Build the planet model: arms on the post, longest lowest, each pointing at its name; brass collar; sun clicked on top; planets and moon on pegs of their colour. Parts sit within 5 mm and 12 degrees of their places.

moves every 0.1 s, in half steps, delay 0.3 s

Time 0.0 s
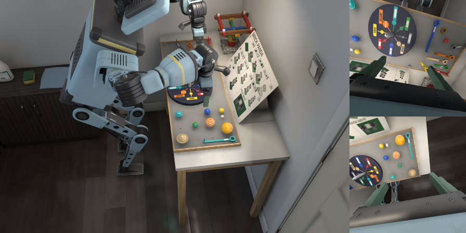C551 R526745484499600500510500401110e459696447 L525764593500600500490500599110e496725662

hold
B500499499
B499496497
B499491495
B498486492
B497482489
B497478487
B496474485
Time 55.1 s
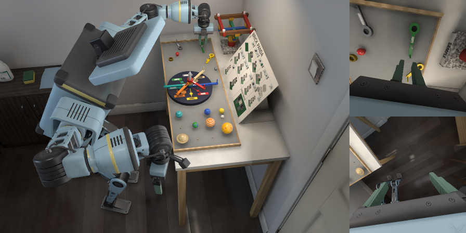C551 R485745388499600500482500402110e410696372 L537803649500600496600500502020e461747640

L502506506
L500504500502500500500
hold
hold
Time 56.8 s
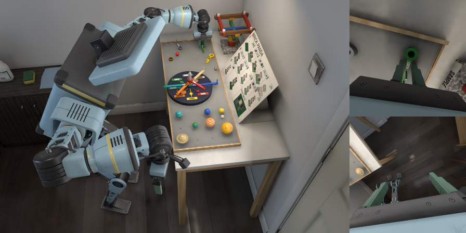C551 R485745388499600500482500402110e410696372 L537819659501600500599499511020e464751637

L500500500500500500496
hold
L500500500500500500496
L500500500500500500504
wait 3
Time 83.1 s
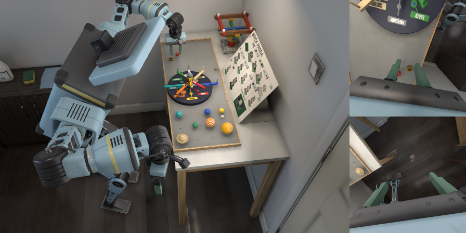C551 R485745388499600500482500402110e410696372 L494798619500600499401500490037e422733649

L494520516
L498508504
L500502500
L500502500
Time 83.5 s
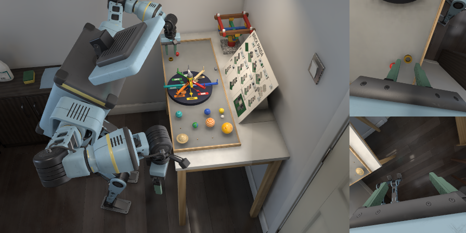C551 R484745388499600500482500402110e410696372 L489808630500600499400500490037e417731648

hold
hold
hold
L500514498500500500497
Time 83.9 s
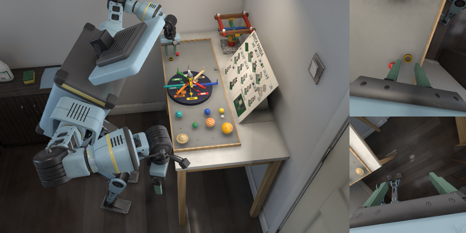C551 R485745388499600500482500402110e410696372 L488809631500600500401500490037e417731648

L500530498
L500540500
L500540500
L500530500
L500518500
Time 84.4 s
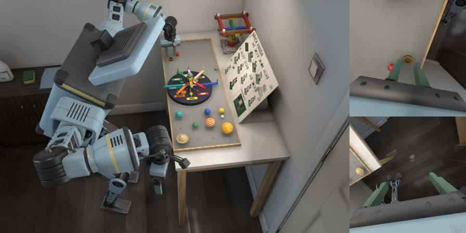C551 R485745388499600500482500402110e410696372 L488812631500600500401500490034e419731648

hold
hold
hold
L500500500500498500494
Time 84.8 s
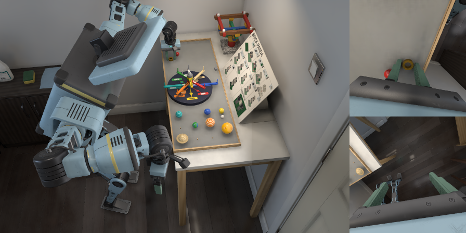C551 R485745388499600500482500402110e410696372 L488819631500600500401500490034e421732649

hold
L500500500500500500494
hold
hold
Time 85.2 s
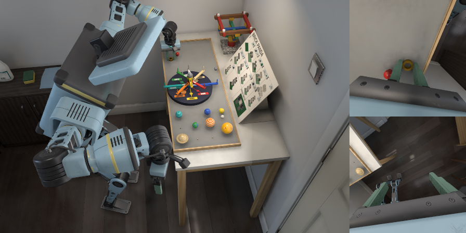C551 R485745388499600500482500402110e410696372 L488819631500600500401500489028e421732649

hold
L500500500500500500494
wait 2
L500472500
L500440500e474496499
L500408500e470494497
L502386500e470492497
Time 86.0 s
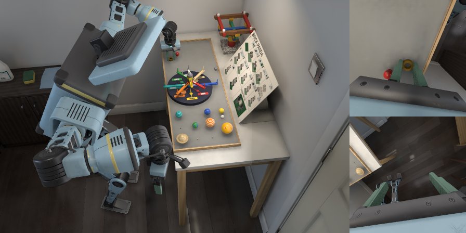C551 R485745388499600500482500402110e410696372 L488819631500600500401500489026e421732649

L500380500e476494497
L502390494e490500500
L515418464e522504503
L530448433e554512506
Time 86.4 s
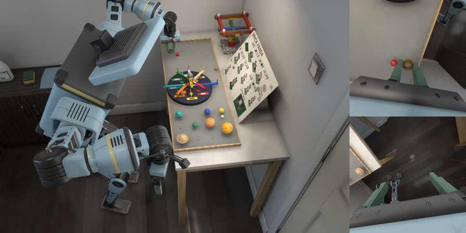C551 R485745388499600500482500402110e410696372 L488797631500600500401500489026e414730648

L541472405
L549484389
L549496383
L549500383
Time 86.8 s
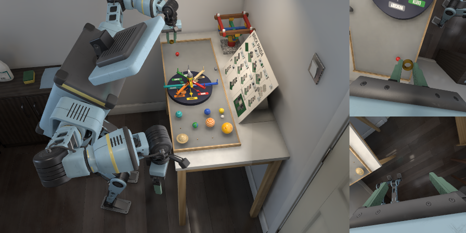C551 R484745388499600500482500402110e410696372 L491782623500600500401500489026e419731648

L549504383
L549508385
L547514389
L543518397e600528441
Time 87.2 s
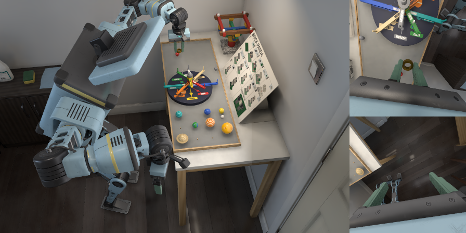C551 R485745388499600500482500402110e410696372 L502780598500600500401500489026e444738646

L530520425e565516458
L519520457498500498500
L509514480
L502508494
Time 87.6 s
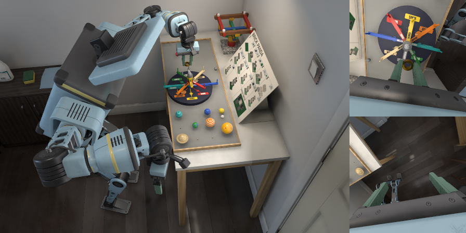C551 R485745388499600500482500402110e410695372 L513782574499600500401499489026e470747635

hold
L500502500
hold
hold
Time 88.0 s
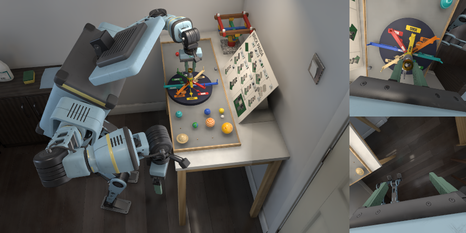C551 R485745388499600500482500402110e410696372 L515786568500600500401500489026e474748631

hold
L498502500
L498506502
L500510502
L500510500
L500510500
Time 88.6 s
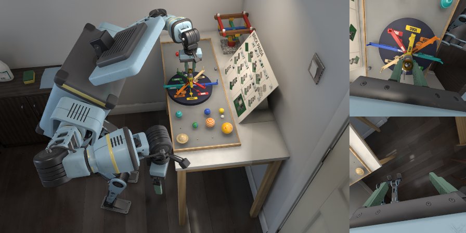C551 R485745388499600500482500402110e410696372 L515786568500600500401500489026e474749631

L500510500
L500510500
L500510500
L500510500
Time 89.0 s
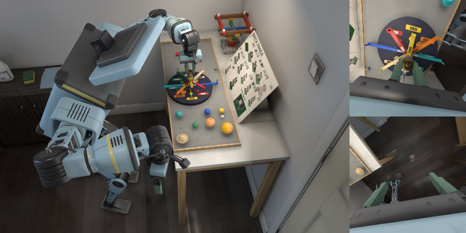C551 R485745388499600500482500402110e410696372 L515789568500600500401500489026e474749631

L500510500
L500510500
L500508500
L500506500
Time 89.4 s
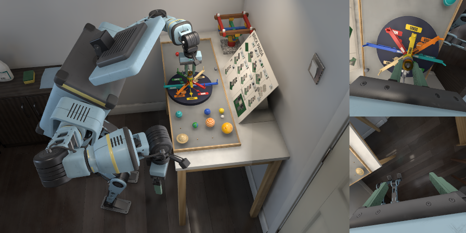C551 R485745388499600500482500402110e410696372 L515791568500600500401500489026e474750632

L500502500
hold
hold
L500500500500500500510
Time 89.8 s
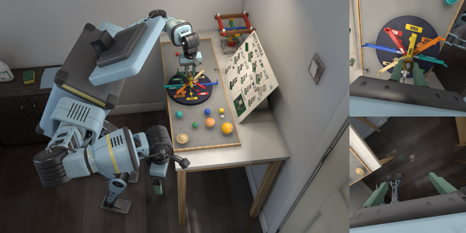C551 R485745388499600500482500402110e410696372 L515792568500600500401500489026e473750632

L500500500500500500508
hold
hold
L502490496
L506468488
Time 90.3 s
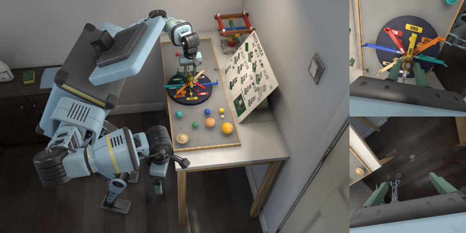C551 R485745388499600500482500402110e410696372 L515792568500600500401500489034e473750632

L521460463
L542470427
L557488402500500500529e585494410
L563502390e581486402
L565510390500500500500e571496396
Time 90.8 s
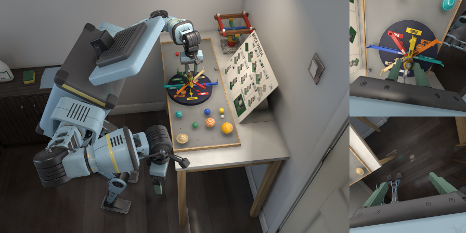C551 R484745388499600500482500402110e410696372 L517787565500600499401500489034e478750628

L565518390e561502392
L565522390
L565524390500500498500
L563530390
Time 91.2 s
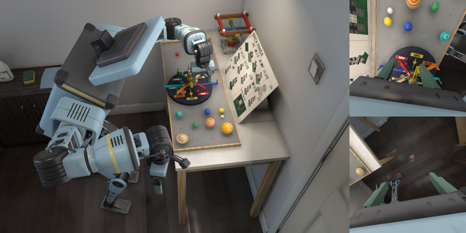C551 R485745388499600500482500402110e410696372 L531786542499600500401499489063e495749607

L563534392
L559536400
L553536412
L544536425
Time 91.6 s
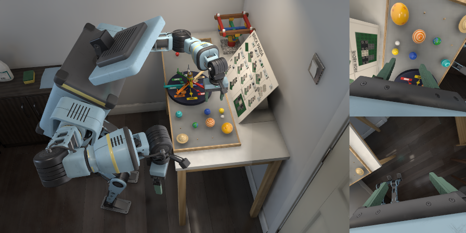C551 R485745388499600500482500402110e410696372 L545791517499600500401499489063e505749581

L534532445500500498500
L523528465
L514520484
L506512496
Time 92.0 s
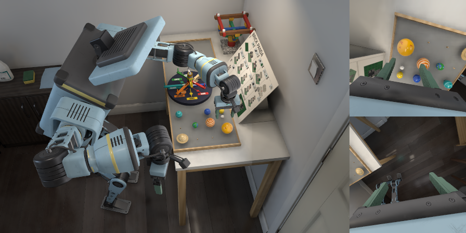C551 R485745388499600500482500402110e410696372 L556799497499600500401499489063e505749554

hold
hold
hold
L500516500500500498497
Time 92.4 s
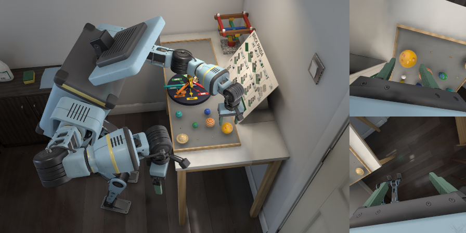C551 R485745388499600500482500402110e410696372 L560803492499600500401499489063e504749545

L500532500498500498500
L500542500
L500542500
L500532498
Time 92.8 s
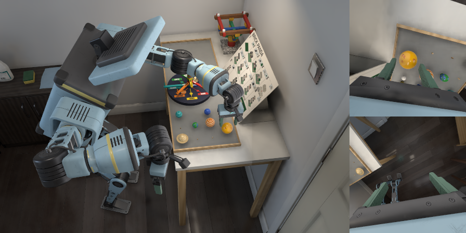C551 R485745388499600500482500402110e410696372 L560806492501600500401501489060e504750545

L500518500
L500508500
hold
hold
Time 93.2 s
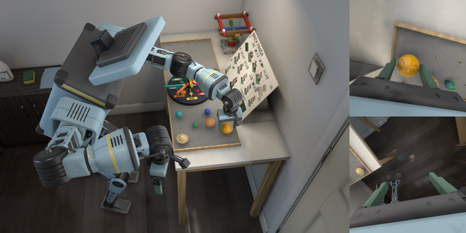C551 R485745388499600500482500402110e410696372 L560813492501600499401500489060e503754545

L500500500500500500497
hold
hold
L500500500500500500497
hold
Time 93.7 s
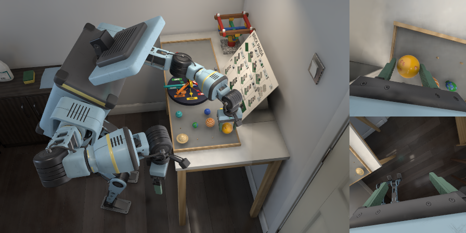C551 R485745388499600500482500402110e410696372 L560814492501600499401501489057e503755545

L500500500500500500497
hold
hold
hold
hold
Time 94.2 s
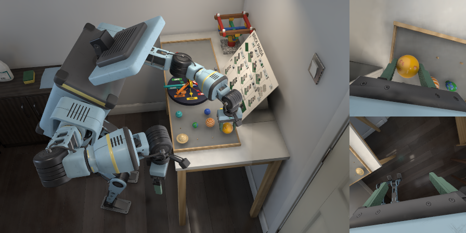C551 R485745388499600500482500402110e410696372 L560814492501600499401500489054e503755545

L500474500
L500446500
L500414500
L500394500
L500384500
L498390504
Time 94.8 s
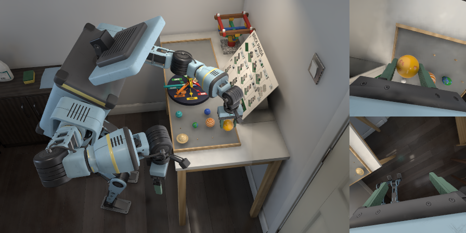C551 R485745388499600500482500402110e410696372 L560806492501600499401501489054e503752546

L487414520
L477442541
L464468565
L456480581500500500500
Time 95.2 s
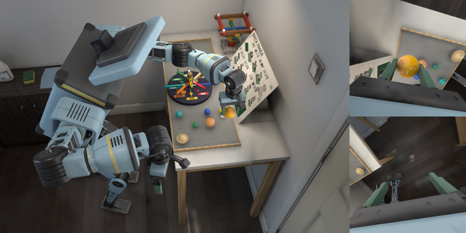C551 R485745388499600500482500402110e410696372 L559782493501600499401501489054e504740546

L449488591e498494622
L443492598e488478626
L439498602e476488627
L437502604
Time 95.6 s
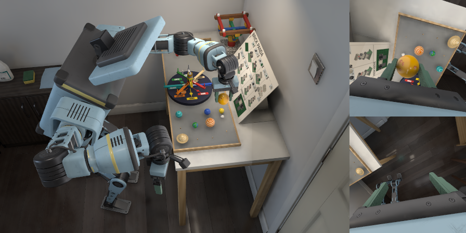C551 R485745388499600500482500402110e410696372 L549774511502600499401502489054e506738573

L439502604
L441504604
L439508604
L439510604
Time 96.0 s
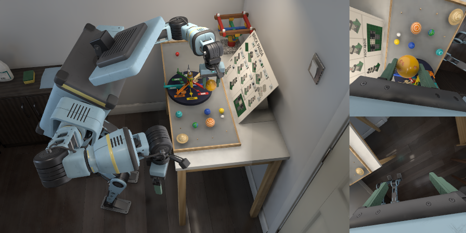C551 R485745388499600500482500402110e410696372 L536774533502600499401502489054e500737599

L441514600
L445518594502500504500
L456518575
L471518549
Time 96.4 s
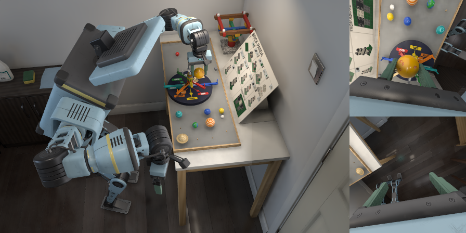C551 R485745388499600500482500402110e410696372 L523776556502600499401502489054e485740621

L485514526
L496510510
L500506502
hold
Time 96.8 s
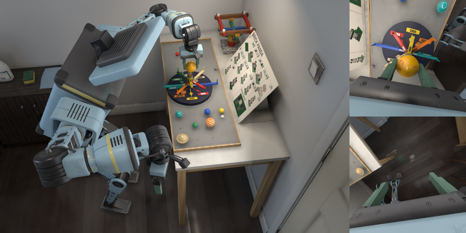C551 R484745388499600500482500402110e410696372 L516779567500600500401500489054e476741630

hold
L500502500
L500506500
L500510498498500500500
L500510498e494496506
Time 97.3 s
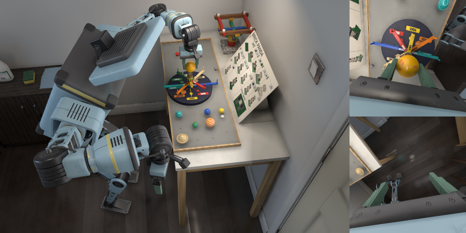C551 R485745388499600500482500402110e410696372 L515780568500600500401500489054e475741631

L500510500
L500510500
L500512500
hold
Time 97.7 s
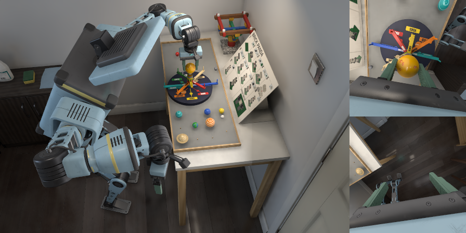C551 R485745388499600500482500402110e410696372 L515782568500600499401500489054e474741632

hold
L500500500500500500508
hold
hold
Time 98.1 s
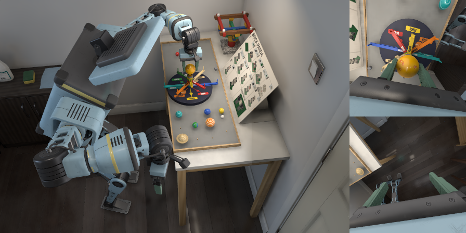C551 R485745388499600500482500402110e410696372 L515784568500600499401500489054e474742632

L500484500
L500460502
L500452502
L500462500
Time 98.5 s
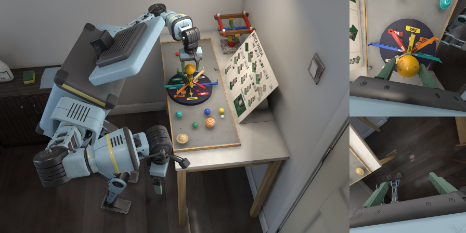C551 R485745388499600500482500402110e410696372 L515784568500600499401500490062e474742632

L500476500
hold
hold
L500500500500500500460
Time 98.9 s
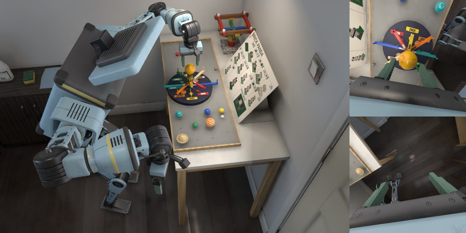C551 R485745388499600500482500402110e410696372 L515775568500600499401500489062e475739631

L500500500500500500460
L500500500500500500461
hold
hold
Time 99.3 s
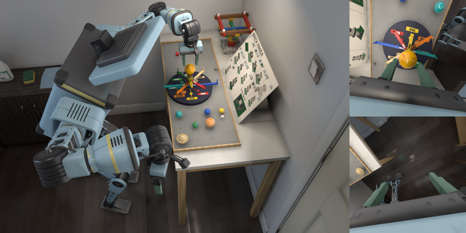C551 R485745388499600500482500402110e410696372 L515774568500600499401500489039e475739631

hold
hold
L500506500
L500512500
L500514500
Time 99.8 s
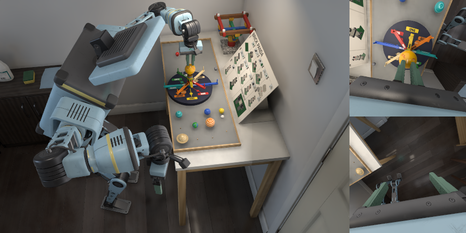C551 R485745388499600500482500402110e410696372 L515774568500600499401500489014e475739631

L500514500
L500520500
L500524500
L500524500
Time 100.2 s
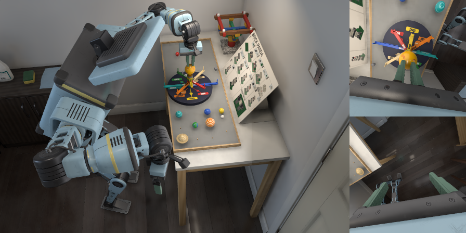C551 R484745388499600500482500402110e410696372 L515776568500600499401500489014e475739631

L500528500
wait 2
L500506500
L502488494
L513486470
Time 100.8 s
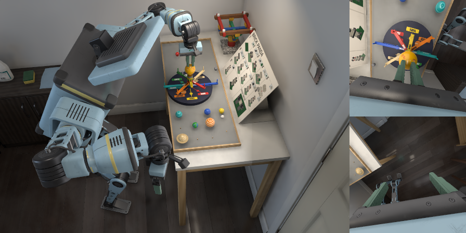C551 R484745388499600500482500402110e410696372 L515776568501600499401501489014e475740631

L526496445500500498528
L536524421e560504442
L543546409e564512430
L543558407e560518424
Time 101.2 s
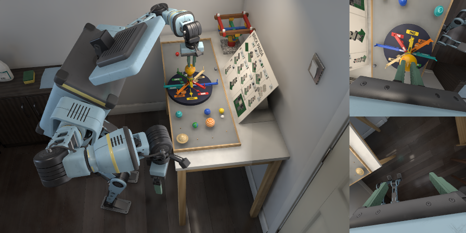C551 R484745388499600500482500402110e410696372 L518774562500600499401500490023e481739626

L543564409e552524426
L541570411e546528423
L539574415
L536574423
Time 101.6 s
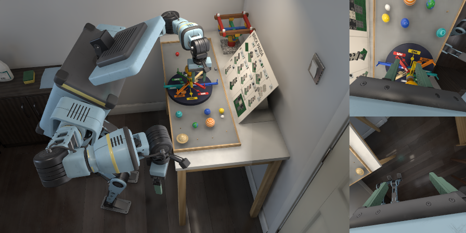C551 R485745388499600500482500402110e410696372 L527784544500600500401500490042e491742614

L530574435
L521560457
L513542476
L506522492
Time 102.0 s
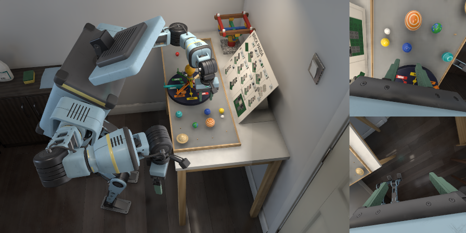C551 R485745388499600500482500402110e410696372 L535802525500600500401500489042e501750594

L502510498
L500504500500500500500
hold
hold
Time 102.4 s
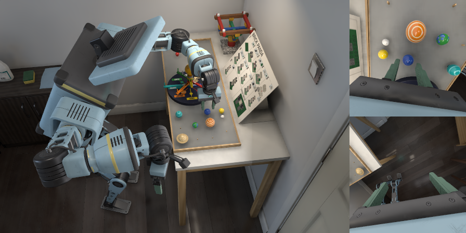C551 R485745388499600500482500402110e410696372 L537808522500600499401500489042e502753590

L498518500500500500497
L498536502
L498536502
L500524500
L500512500
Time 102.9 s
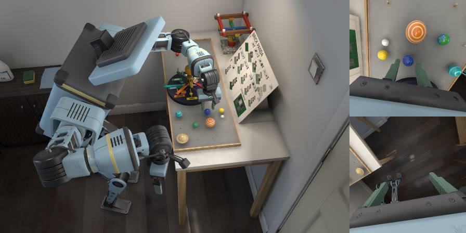C551 R485745388499600500482500402110e410696372 L537810522500600500401500489039e502754590

hold
hold
L500500500500500500497
L500500500500500500496
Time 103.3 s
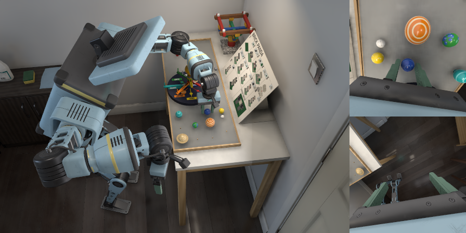C551 R485745388499600500482500402110e410696372 L537816522500600500401500489039e501757590

L500500500500500500497
hold
L500500500500500500497
hold
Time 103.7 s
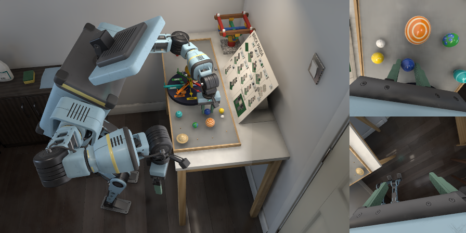C551 R485745388499600500482500402110e410696372 L537816522500600500401500489033e501757590

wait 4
L500474500
L500446500
L500424502
L504416510
L515430542
